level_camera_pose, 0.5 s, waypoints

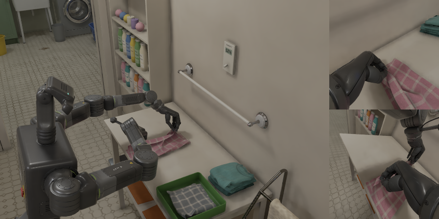R -184 1037 1446, -19 97 16, 45 -6 89, 0, tips 14 48 121, 22 55 125, 4 54 123, -12 51 121, -27 53 109. L 26 1039 1560, 13 92 -38, -97 4 -23, 0, tips 14 -45 121, 17 -57 126, 3 -52 124, -12 -48 122, -28 -50 110. Base. Camera 1841, -1 50 86, 100 2 0
R454759612481597516545494589000t500500500i500500500m500500500r500500500l500500500 L507760640513592462403504477000t500500500i500500500m500500500r500500500l500500500 B500500500

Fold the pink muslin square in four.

R461747596486598511533495594000t505520489i498485493m500496498r500501500l499501500 L515747625508597479401509506000t504479490i502520492m502506497
